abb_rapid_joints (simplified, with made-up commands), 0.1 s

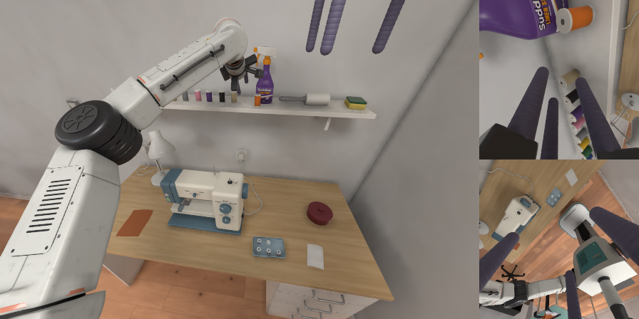R joints 165 1 29 50 62 -161 95, 504 -106 792, 0 0 -100, 0 -100 0, 116. L joints 117 19 92 56 -82 -86 -25, 875 119 653, 79 0 -61, -61 0 -79, 48. Torso joints 760. Camera 143 13 794, 80 12 -59, 14 -99 0
T_ROB_R: MoveAbsJ [165.4,1.4,28.9,50.2,61.8,-160.6,94.7], v10, fine, tool0;
T_ROB_R: g_MoveTo 116.0;
T_ROB_L: MoveAbsJ [117.1,18.9,92.4,56.4,-82.2,-85.8,-25.2], v10, fine, tool0;
T_ROB_L: g_MoveTo 47.8;
Set_torso [760.5];

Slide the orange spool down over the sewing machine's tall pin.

T_ROB_R: MoveAbsJ [165.6,1.4,28.9,50.3,62.0,-160.7,94.8], v10, fine, tool0;
T_ROB_L: MoveAbsJ [118.5,15.8,91.2,58.8,-81.4,-87.9,-19.0], v400, fine, tool0;
